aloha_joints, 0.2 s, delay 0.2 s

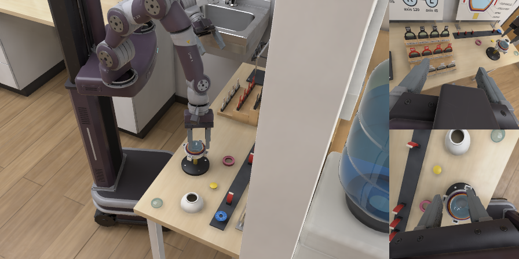R joints 24 25 20 115 -56 18 -69, 369 -390 132, 4 -30 -95, -99 -15 1, 48. L joints 3 -2 38 132 -60 -51 19, 382 53 244, 53 -66 -54, -73 -68 11, 94. Torso joints 695. Base. Camera 455 -1317 1062, -8 73 -68, 99 10 -1
[0.048, -0.032, 0.672, 2.309, -1.053, -0.898, 0.324, 1.00, 0.421, 0.441, 0.353, 2.005, -0.985, 0.316, -1.200, 0.51, 0.695, 0.000, 0.000, 0.000]

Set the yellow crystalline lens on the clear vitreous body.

[0.049, -0.033, 0.672, 2.311, -1.055, -0.899, 0.324, 1.00, 0.538, 0.732, 0.271, 1.750, -1.050, 0.243, -1.471, 0.51, 0.695, 0.000, 0.000, 0.000]
